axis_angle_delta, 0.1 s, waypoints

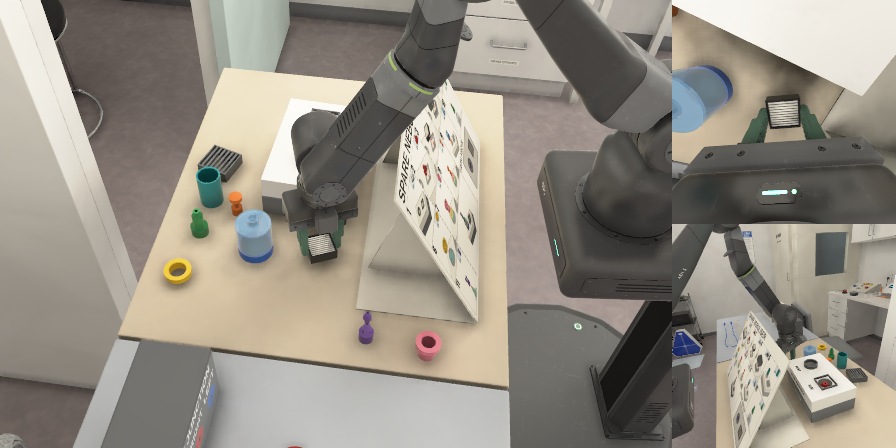R 547 26 830, 0 0 -100, -94 -33 0, 45. Base. Camera 511 755 1737, 1 -65 -76, -100 -3 1

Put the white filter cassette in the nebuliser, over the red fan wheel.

position: 0.0 -1.0 6.2; rotation: 0.38 -0.50 -0.78 0.7; gripper: 4.2
base: 0.0 0.0 0.0
